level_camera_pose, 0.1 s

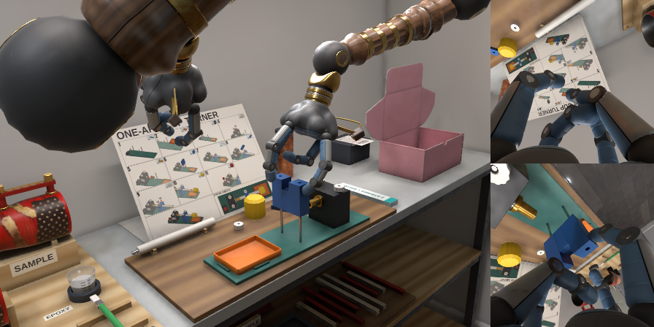R 83 351 915, -37 88 -30, -69 -47 -55, 6, tips 0 35 122, 52 -1 181, 0 60 179, -52 -1 181. L -176 225 919, -23 82 52, -62 29 -73, 0, tips 0 -2 173, 30 0 179, 0 25 113, -29 0 179. Base. Camera 515, -2 32 95, 100 5 0
R521588479463588470431453445006t500500500i500500500m500500500r500500500 L456556480477582552438529427000t500500500i500500500m500500500r500500500 B500500500

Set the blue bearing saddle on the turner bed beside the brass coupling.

R521594479463588470431453445006i477500493m500501500r522501494 Lt500498499m500501500
